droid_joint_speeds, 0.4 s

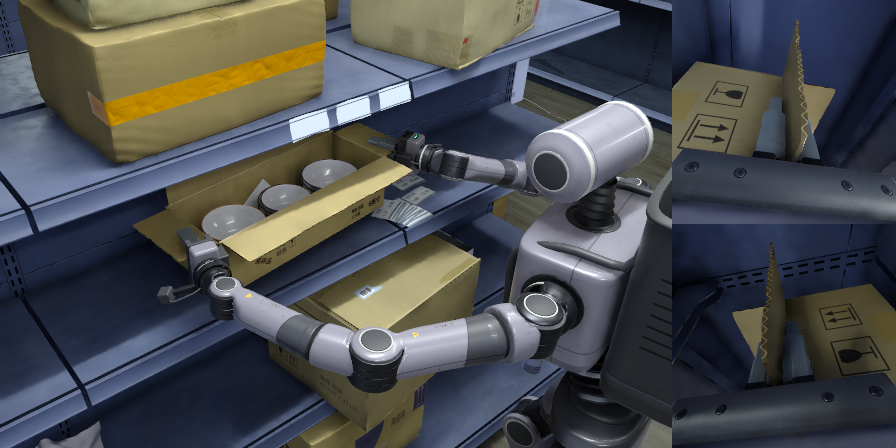R joints 70 25 -61 103 -3 -64 -26, 629 -82 159, 99 16 1, 2 -1 -100, 7. L joints 95 60 -94 55 0 28 2, 694 471 158, 93 -38 2, -2 0 100, 7. Torso joints 344. Camera -209 1159 941, 50 -65 -56, -79 -61 1

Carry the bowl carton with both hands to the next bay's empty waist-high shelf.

[0.04, -0.33, -0.09, -0.42, -0.14, 0.19, 0.06, 1.00, 0.04, -0.12, -0.23, -0.56, 0.25, 0.37, -0.12, 1.00, -0.003]
